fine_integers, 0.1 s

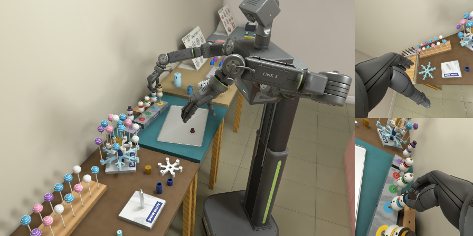R 485 -520 167, 0 1 -100, 88 48 0, 14, tips 12 27 104, 20 52 105, 5 53 105, -9 35 47, -18 35 43. L 427 375 532, 0 0 -100, -100 0 0, 81, tips 13 10 103, 18 -89 104, 3 -90 105, -11 -90 102, -24 -88 86. Base. Camera 647 1152 1058, -16 -82 -56, -98 18 0
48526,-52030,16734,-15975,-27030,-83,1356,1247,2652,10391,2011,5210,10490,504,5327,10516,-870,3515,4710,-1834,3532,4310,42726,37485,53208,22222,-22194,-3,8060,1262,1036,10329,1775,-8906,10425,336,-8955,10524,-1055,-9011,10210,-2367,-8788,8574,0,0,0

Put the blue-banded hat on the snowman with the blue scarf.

48523,-52025,16730,-15974,-27026,-84,1448,1247,2552,10392,2011,5309,10490,504,5427,10516,-887,3534,4686,-1796,3489,4334,42728,37487,53205,22219,-22195,2,8060,1262,1036,10329,1775,-8906,10425,335,-8955,10525,-1056,-9011,10210,-2367,-8788,8574,-9,19,0
